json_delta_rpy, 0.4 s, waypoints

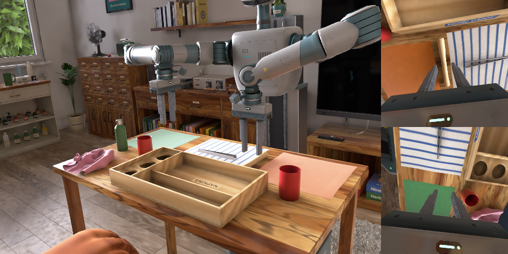R 563 -201 132, 1 0 -100, 100 0 1, 45. L 529 161 60, 1 0 -100, -1 -100 0, 46. Base. Camera 1449 682 460, -73 -63 -28, -64 77 -6

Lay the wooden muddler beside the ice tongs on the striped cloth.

{"right": {"position": {"x": -0.1, "y": 0.1, "z": 0.0}}, "left": {"position": {"x": -0.2, "y": 1.9, "z": -41.8}, "rotation": {"roll": -0.3, "pitch": 0.1, "yaw": -0.8}, "grip": 0.33}, "base": {"forward": 0.1, "left": 0.0, "turn_left": 0.0}}
